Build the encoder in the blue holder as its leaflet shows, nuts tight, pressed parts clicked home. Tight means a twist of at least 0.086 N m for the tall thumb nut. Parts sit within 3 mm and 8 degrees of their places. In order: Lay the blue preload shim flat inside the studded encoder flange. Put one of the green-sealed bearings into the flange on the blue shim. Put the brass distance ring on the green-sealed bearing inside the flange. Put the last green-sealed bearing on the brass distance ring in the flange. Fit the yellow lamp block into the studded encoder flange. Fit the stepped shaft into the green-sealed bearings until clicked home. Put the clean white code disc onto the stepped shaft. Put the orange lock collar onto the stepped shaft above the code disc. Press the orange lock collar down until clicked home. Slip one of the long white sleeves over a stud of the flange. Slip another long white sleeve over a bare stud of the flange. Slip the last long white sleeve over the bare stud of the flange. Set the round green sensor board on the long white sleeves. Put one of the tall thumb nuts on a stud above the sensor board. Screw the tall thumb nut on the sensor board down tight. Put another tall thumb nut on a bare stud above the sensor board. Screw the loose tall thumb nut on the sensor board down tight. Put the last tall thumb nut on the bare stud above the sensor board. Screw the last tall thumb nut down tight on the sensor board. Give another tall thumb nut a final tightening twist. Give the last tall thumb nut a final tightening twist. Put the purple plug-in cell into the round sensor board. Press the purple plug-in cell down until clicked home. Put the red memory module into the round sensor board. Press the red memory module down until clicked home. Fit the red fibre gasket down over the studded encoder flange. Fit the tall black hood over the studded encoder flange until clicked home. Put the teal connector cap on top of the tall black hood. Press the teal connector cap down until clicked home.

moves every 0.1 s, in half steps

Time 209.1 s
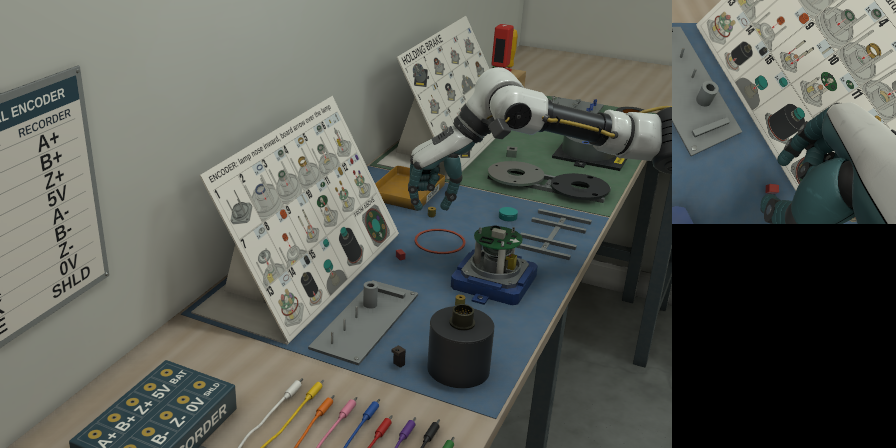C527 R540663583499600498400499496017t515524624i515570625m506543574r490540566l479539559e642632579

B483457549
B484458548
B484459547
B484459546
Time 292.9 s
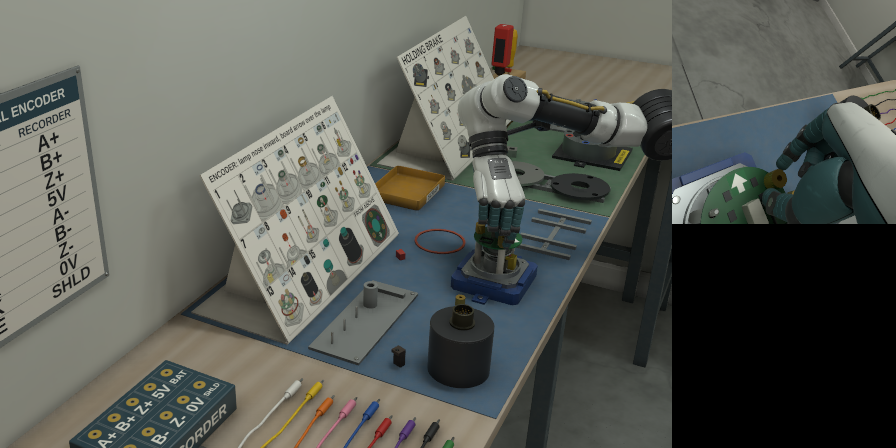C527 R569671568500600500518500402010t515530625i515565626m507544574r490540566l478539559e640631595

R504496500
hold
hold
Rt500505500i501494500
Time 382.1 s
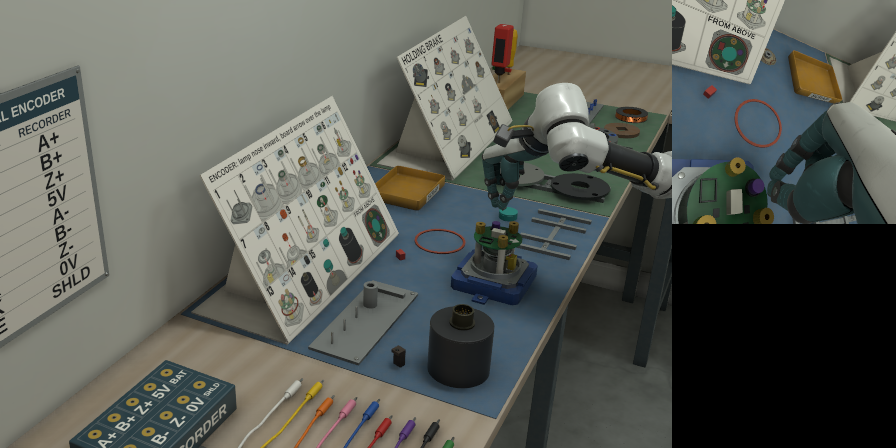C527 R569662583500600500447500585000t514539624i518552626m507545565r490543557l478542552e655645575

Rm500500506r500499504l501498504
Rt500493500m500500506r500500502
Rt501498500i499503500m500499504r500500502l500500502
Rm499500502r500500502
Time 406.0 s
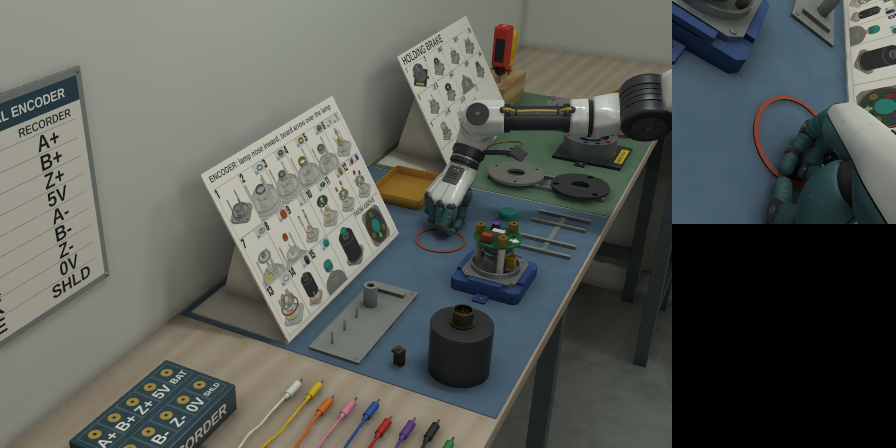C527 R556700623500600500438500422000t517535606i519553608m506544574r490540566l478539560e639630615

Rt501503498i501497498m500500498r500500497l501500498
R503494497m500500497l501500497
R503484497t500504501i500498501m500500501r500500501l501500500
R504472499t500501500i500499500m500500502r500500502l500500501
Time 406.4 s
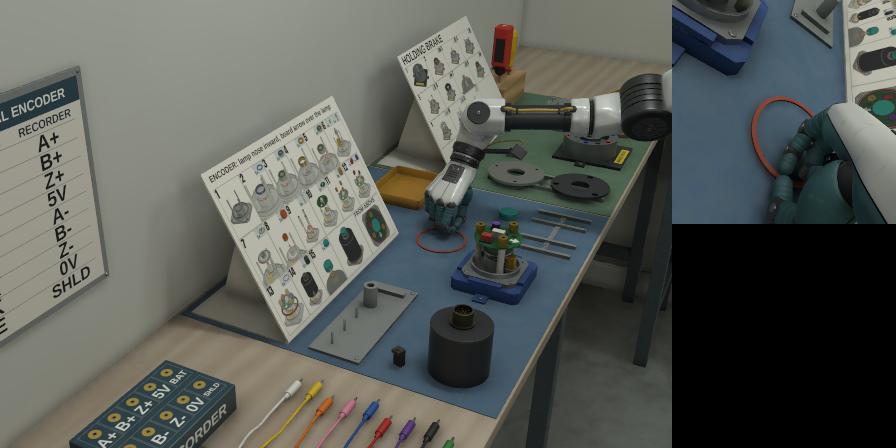C527 R556698623500600500438500422000t517537606i519552608m506543573r490540565l479539558e640630615

R509462498500496500500t500502499i500497498m500500499r500501499l500500499
R517462496500490500500m500500497r500500497
R530466495500480500500t501504499i501495498m500500497r500500497l501500497
R543474494500472500500t501505498i501496498m500500497r500500497l501501498
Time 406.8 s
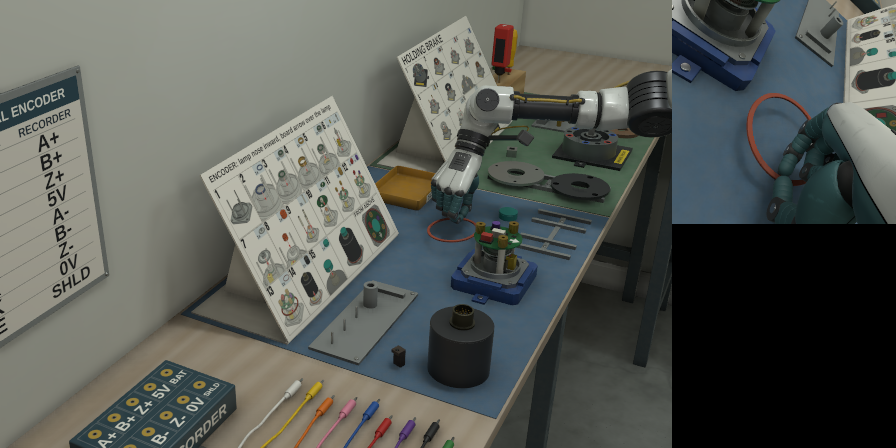C527 R559692623500600500444500417000t517536606i519552607m506544571r490540563l479539557e644630619

R556480494500462500500m500500497r500500497l501501498
R566486490499456498500m500500497r500500497l500500498
R573490489499450498500
R576494490499446498500m500500497r500501498l500501498
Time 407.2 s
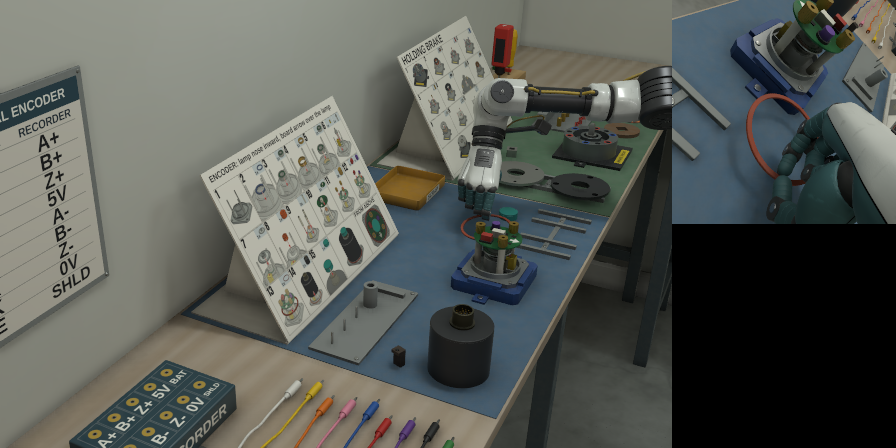C527 R573690621500600501476501403000t518537606i520552608m506544567r490540559l479540554e651629626

R579498490500446500500
R577498491500448500500
R572498491499452498500m500501499r499501499
R562498491499456498500
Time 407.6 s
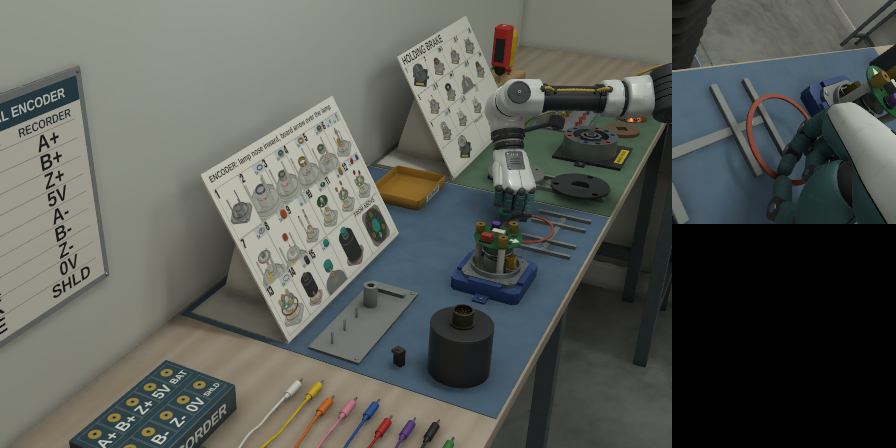C527 R588690620500600501512501401000t518537606i520552608m506544565r490542558l479541553e658628631

R549502492499466498500
R536506493499476498500
R523512496500484500500
R511516498500492500500
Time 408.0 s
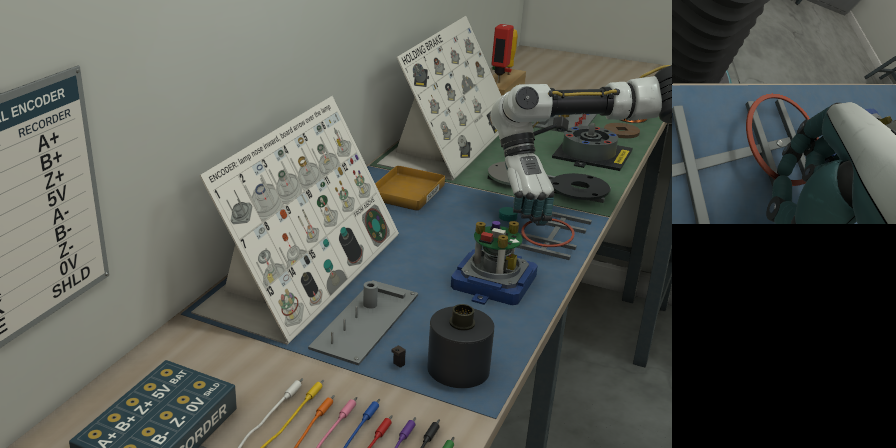C527 R595692619499600500528500404000t518537606i520552608m506545564r490542558l479541553e661629632

R504512499
hold
hold
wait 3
R499496498
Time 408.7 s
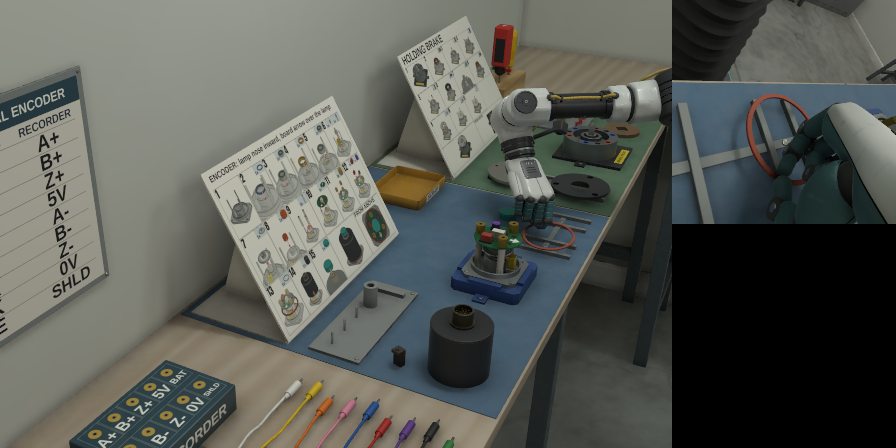C527 R595694619500600500529500404000t518537606i520552608m506545564r490542558l479541553e661630631

hold
hold
hold
R497502497
R496508495
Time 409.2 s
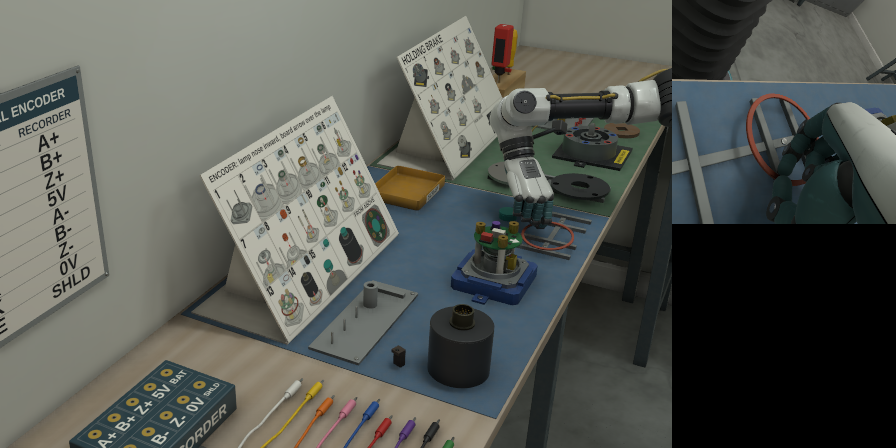C527 R594694619500600500529500404000t518537606i520552608m506545564r490542558l479541553e661630630

R495510494
R495508494
R496506495
R500504497
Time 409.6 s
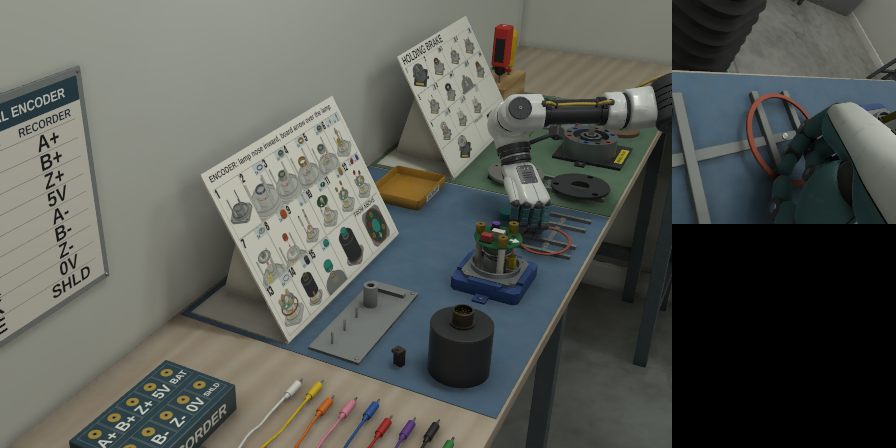C527 R593696618500600500529500404000t518537606i520552608m506545564r490542558l479541553e659632627

R502504499
R502504499
hold
hold
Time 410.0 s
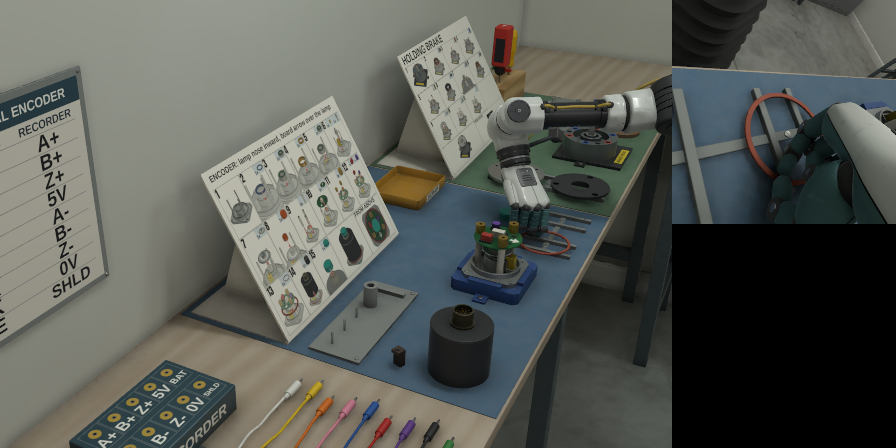C527 R593698618500600500529500404000t518537606i520552608m506545564r490542558l479541553e659633627

hold
Rt500503499i500498499
Rt500499500i500499500
Rt500498500i500502500
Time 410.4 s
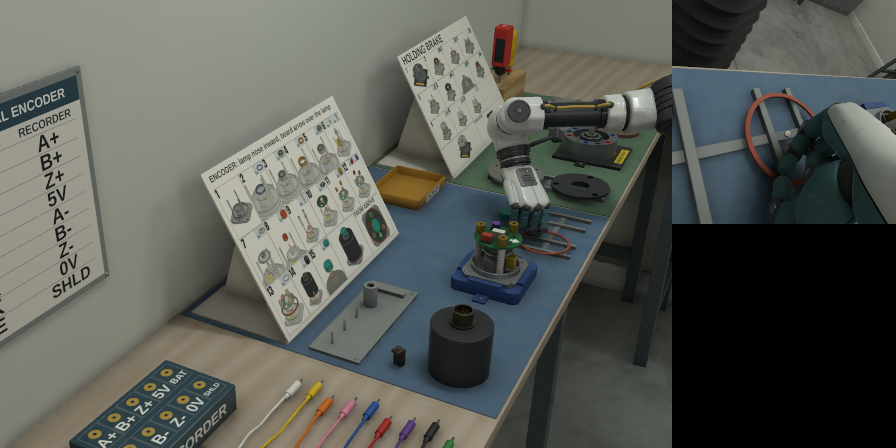C527 R593698618500600500529500404000t518536607i520552608m506545564r490542558l479541553e659633627

Rt500495500i500505500
Rt500493500i499511500m500499502r500500502l500500502
Rt500496500m500499505r500499504l500500503
Ri499506500m500500506r500500504l500499503
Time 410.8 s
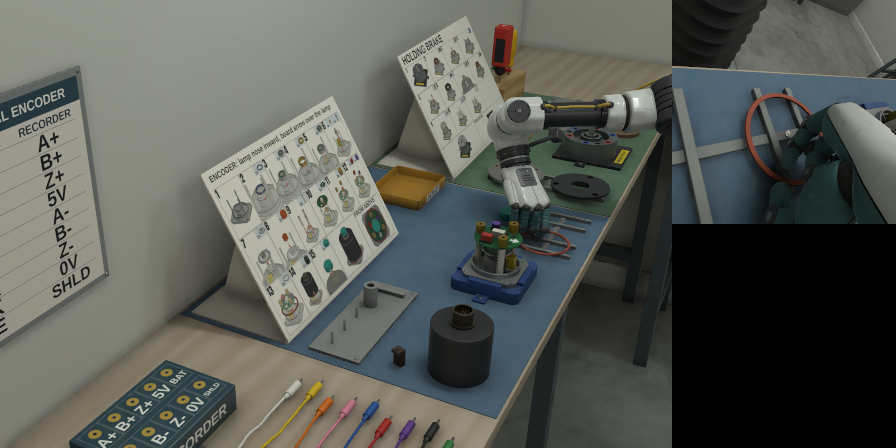C527 R593698618500600500529500404007t517530606i519561608m506544567r490541560l478541554e659633627

Ri499502500m500500506r500500503l500500503
R503488497m500500505r500500502l500500502
R502472496r500500502l500500502
R502458499r500500502
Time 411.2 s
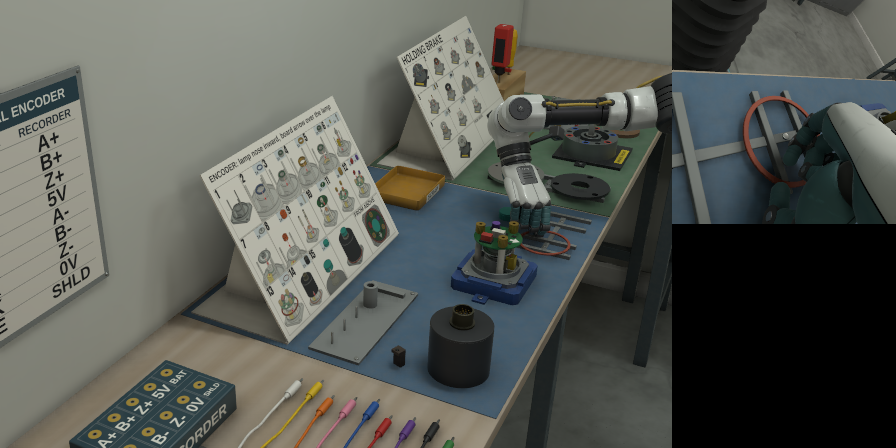C527 R593695618500600500528500404008t518531606i518563608m506544573r490541563l478541557e659632628

R502456499
R502466499502500499500l501499501
R500482497r500499501
R500492497
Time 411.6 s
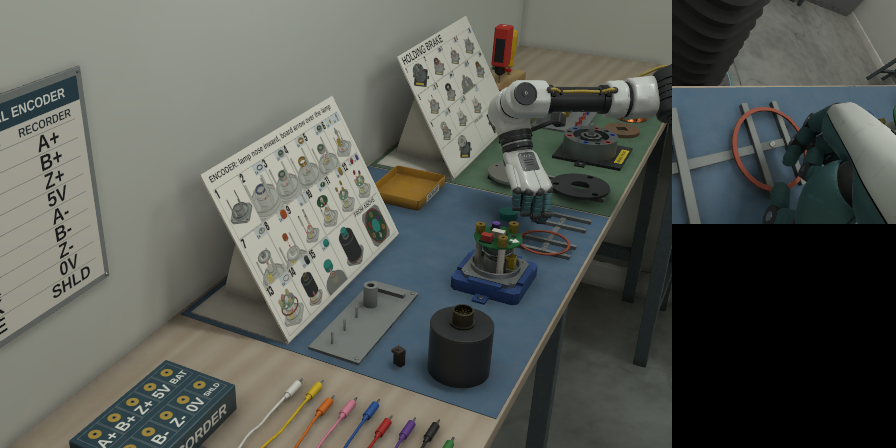C527 R593689618500600501529501404008t518531606i518563608m506544574r490541565l479540559e660629631

Rr500499501l500499501
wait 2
Rt500497504i499505506m500500504r500500501
Rt500486514i498517515m499505523r500498512l501499504
Rt502470518i498532517m497528544r499508538l501501526
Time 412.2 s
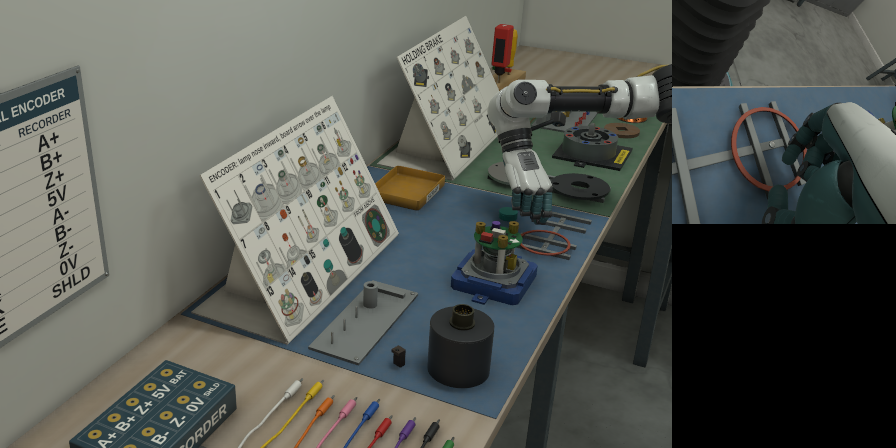C527 R593689618500600501529500404015t518526612i517570616m507543581r490539569l478538561e660629631

Rt499464512i503535509m497552544r495544553l497524546
Rt498472503i505523501m497552526r498568540l492560538
Rt497485498i505510498m501536507r499552517l490561516
Rm501517500r501528500l495541496
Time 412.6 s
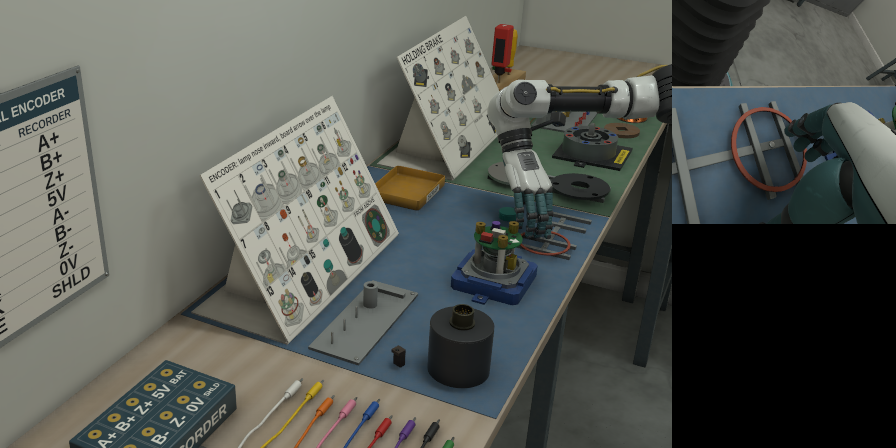C527 R593689618500600501529500404096t516490624i520605625m503599626r487598623l472589608e660629631

Rr500509498l500515494
R502496496
R503488492
R507480486500504500500r500501500l501501500
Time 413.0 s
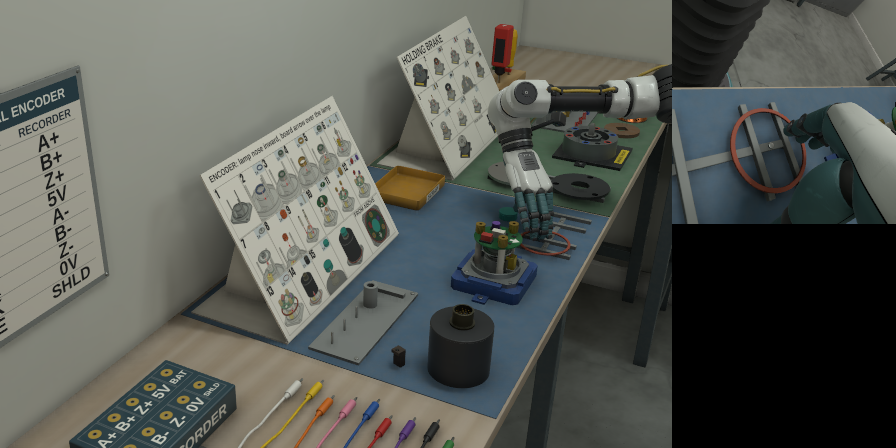C527 R593689618500600500529500404096t516488623i521604625m504606625r487606622l472603602e660629632

R515474474500508500500
R521470463498510501500
R524472461498508501500
R521476463500508500500
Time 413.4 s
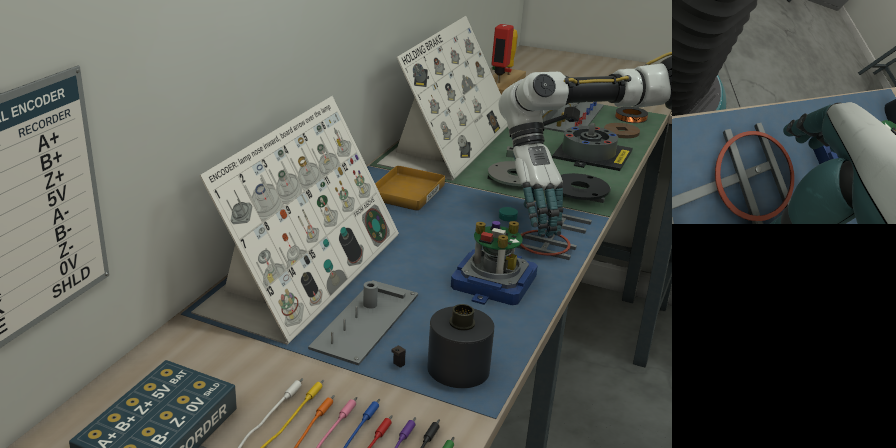C527 R597683611500600500523500403096t515487623i521604625m504606625r487607622l472604602e666624638

R516490473500506500500
R508502485
R502504493
hold
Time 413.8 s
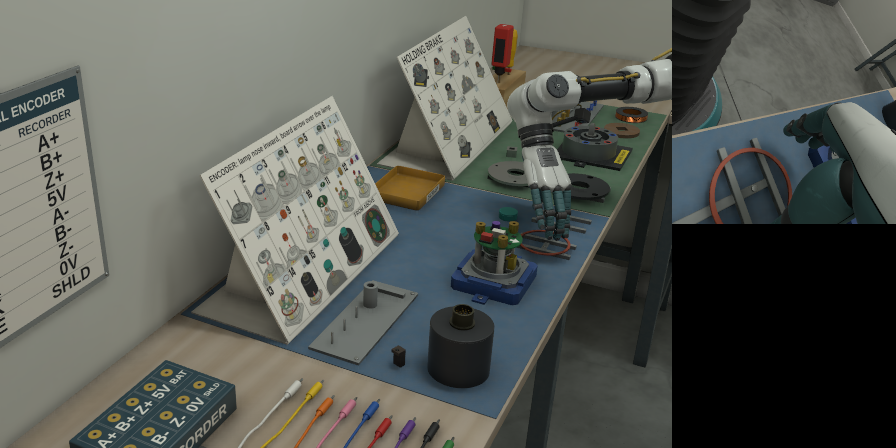C527 R599683608500600500520500402096t515487623i521604625m504606625r487607622l472604602e668623639

R500498497
hold
hold
hold
R500510500
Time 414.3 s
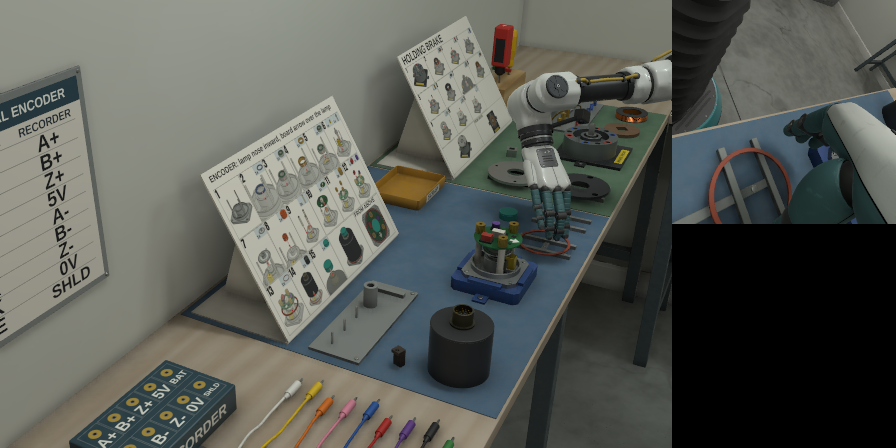C527 R599683608500600500521500402096t515487623i521604625m504606625r487607622l472604602e668623639

R500524500
R500534503
R500536503
R498534501500502500500
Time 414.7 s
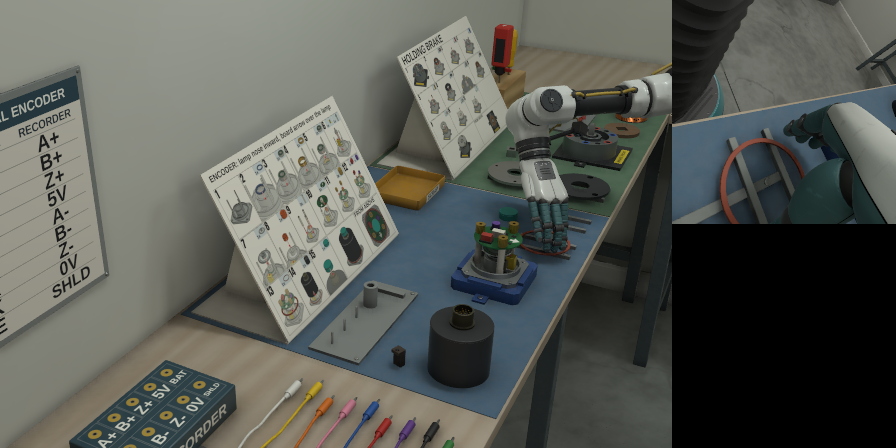C527 R599691608500600500520500402096t515487623i521604625m504606625r487607622l472604602e668628635

R499530498
R502522499
R502514499
hold
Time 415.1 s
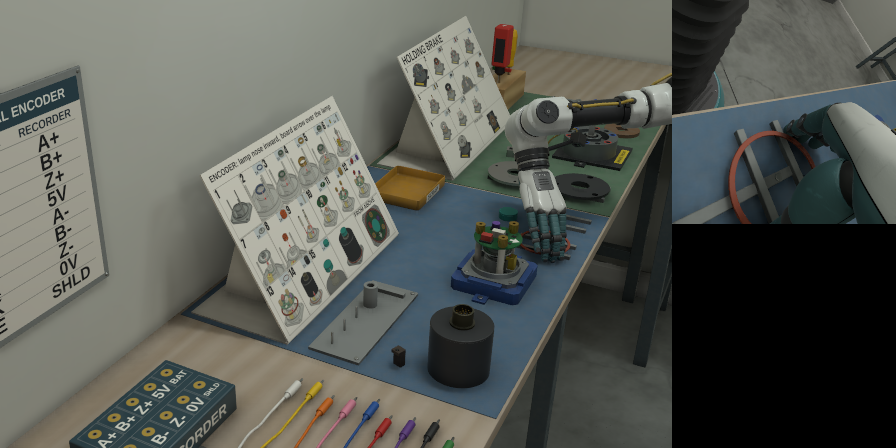C527 R599696609500600499520499402096t515487623i521604625m504606625r487607622l472604602e668631632

hold
hold
Rt500505501i500496500m500494500r500495500l500497502
hold
Ri500498500r500495500l500497502
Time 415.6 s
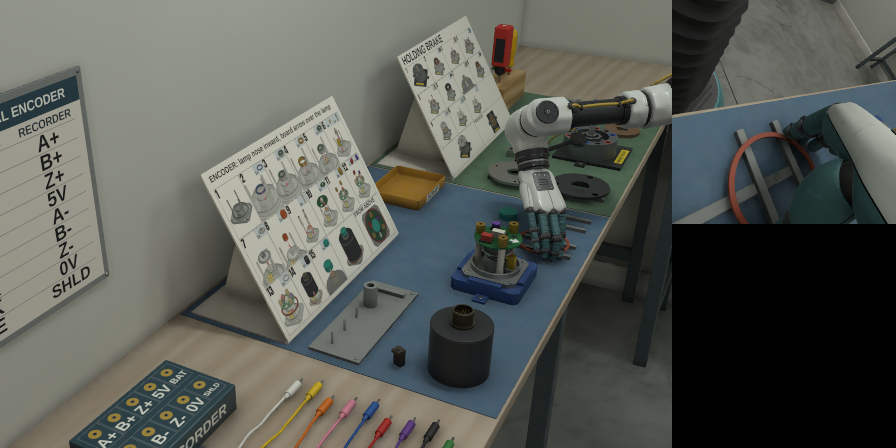C527 R599696609500600499520499402096t515489623i521601626m504603625r487603622l472602604e668632632

Rt500510503i500501500m500501501r500496500l500497502
Rt500516504i500498501m500501501
Rt500520504i500495501m500500501
Rt500516502i500491502m500498500
Rt500514502m500497500
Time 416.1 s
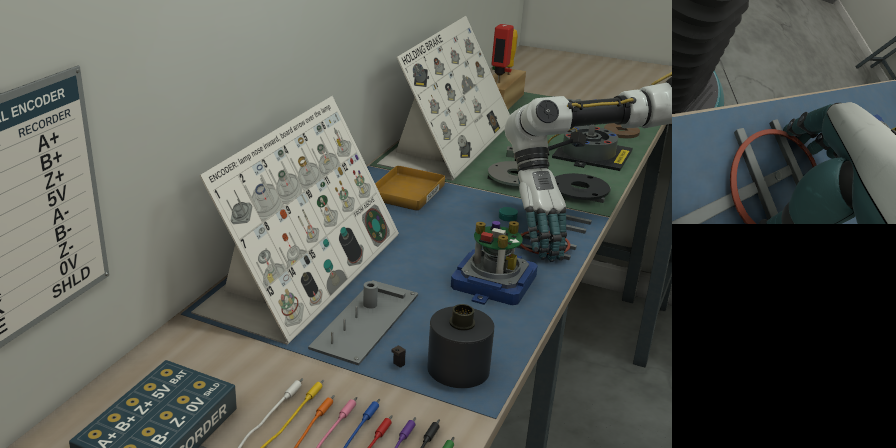C527 R599695609500600500520500402094t515494625i521603625m504603625r487599622l472597606e668631632

R502494496t500513502i499490503m500496501
R500482497m500496501
R497466497
R495452491502504499500
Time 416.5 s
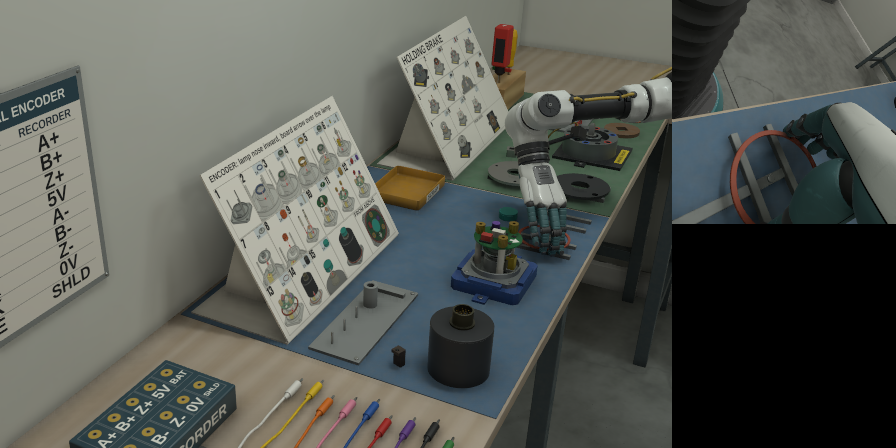C527 R598692609500600500520500402094t515494625i521603625m504603626r487599622l472597606e668630634

R488440484500510500500
R480430475500518500500
R474424467500524500500
R469420461500528500500
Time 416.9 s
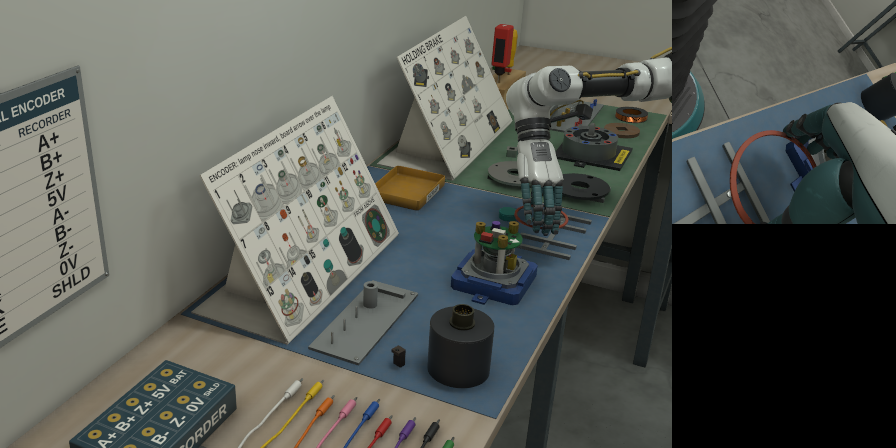C527 R594677603500600500506500400094t515494625i521603625m504603626r487599622l472597606e667622639

R465426459500530500500
R463438458500530500500
R461454455500532500500
R458470449498536501500
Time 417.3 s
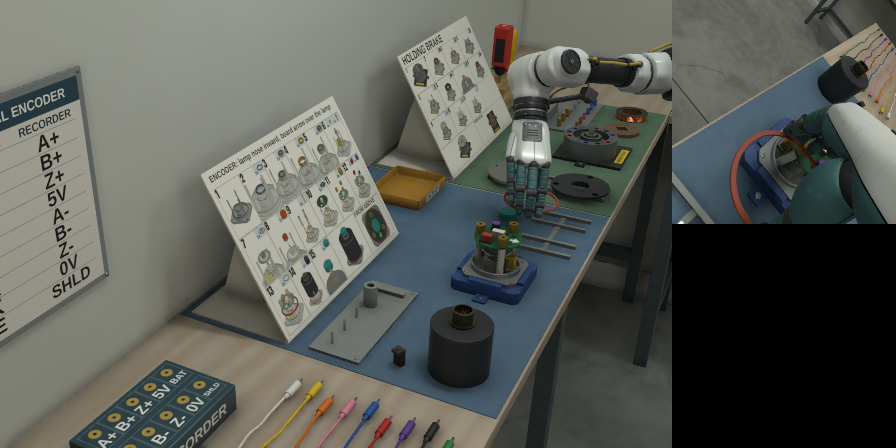C527 R586666594500600500483500401094t515494625i521603625m504603626r487599622l472597606e664621639

R453482443500542503500t502513502
R446492438501546502500
R445494437500546500500
R450496443500542500500
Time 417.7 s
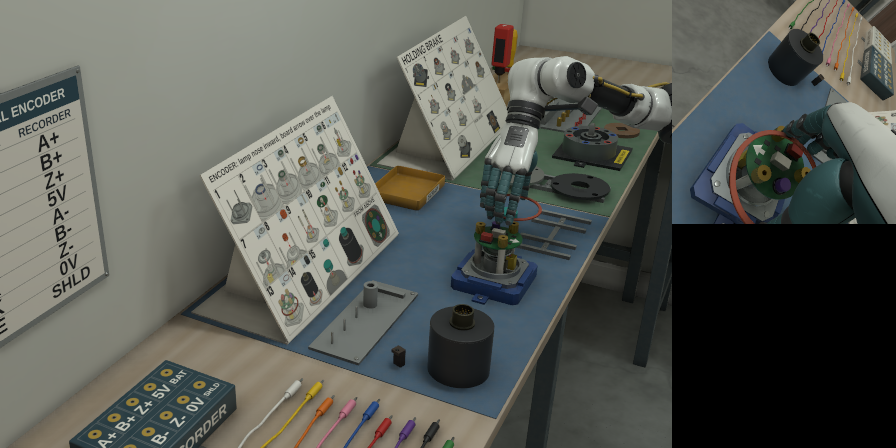C527 R576664584500600500456500410094t516494625i521603625m504603626r487599622l472597606e659636624

R462500456501534502500
R474504467501524502500t499513502i499490502
R483510478501516502500
R491514487500508500500
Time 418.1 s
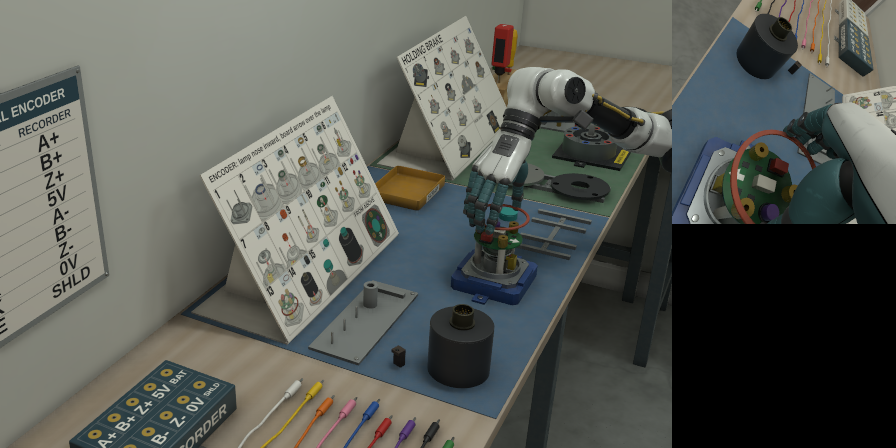C527 R570666576500600500439500421094t516494625i521602625m504603626r487599622l472597606e656644609

R498514494500504500500
R500506497
hold
hold
hold
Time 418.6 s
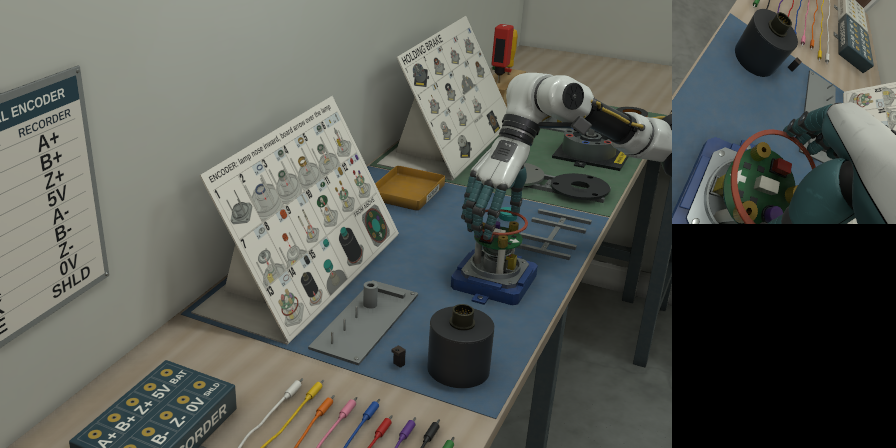C527 R569668576500600500438500422094t515494625i521602625m504603626r487599622l472597606e656645607

R504504499501500504500
R507510499502500509500
R504512499
R503510497
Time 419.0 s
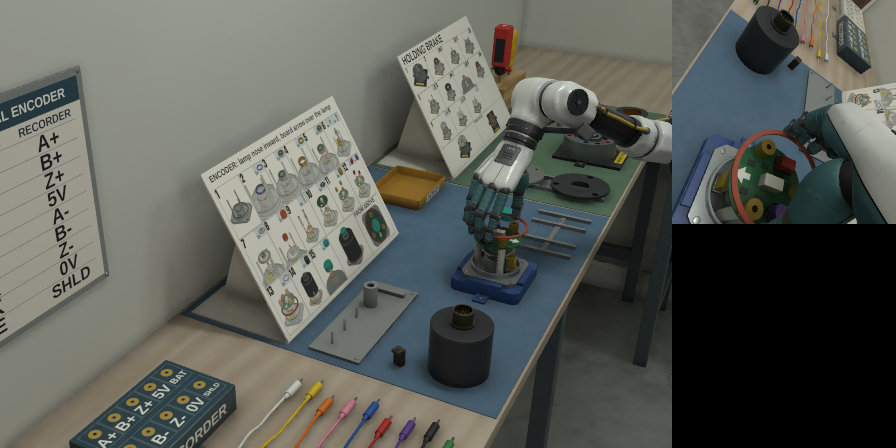C527 R570670576496600501438499421094t515494625i521602625m504603626r487599622l472597606e659646608

R500510497t500512502i500489503
R502510499
R502512499
R502512499
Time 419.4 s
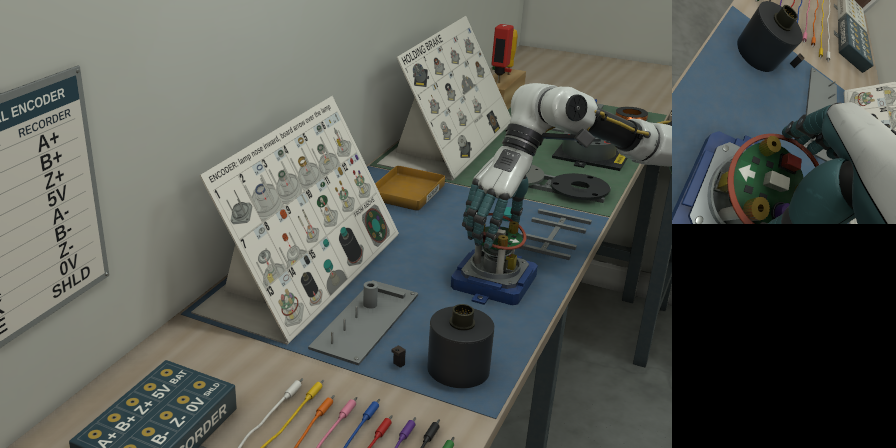C527 R570672576496600501438499422089t515496625i521597627m504602626r487599622l472597606e660647607

R500514497t500514502i500497500r500499500l500501500
R499514496m500499500r500498500
R499518496t500513501i500499500m500498500
R499518496t500512501i499496501l500499500
